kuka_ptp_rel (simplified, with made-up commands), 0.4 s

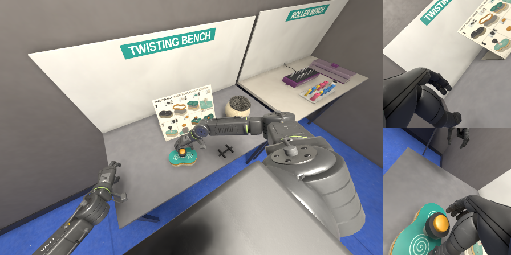R joints 38 56 -73 98 76 -34 -30, 438 -190 134, -1 -1 -100, 47 88 -1, 74, tips 12 -3 105, 18 83 105, 3 85 105, -10 83 102, -23 82 89. L joints 16 51 -59 116 -21 -42 69, 469 149 191, 43 -7 -90, -84 32 -43, 41, tips 12 -12 104, 20 -66 106, 5 -67 105, -8 -34 55, -18 -33 50. Torso joints 927. Base. Head -31 52. Camera 117 -39 790, 52 -32 -79, -52 -85 0

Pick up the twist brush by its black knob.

R: PTP_REL {A1 -13.16, A2 -5.28, A3 10.99, A4 2.99, A5 -34.52, A6 -5.34, A7 38.90}
R: GRIP(72.3)
R: SET_thumb({thumb_x 0.0, thumb_y -4.7, thumb_z -0.5})
R: SET_index({index_x 0.0, index_y -1.5, index_z -0.1})
R: SET_middle({middle_x 0.0, middle_y -1.1, middle_z 0.0})
L: GRIP(41.5)
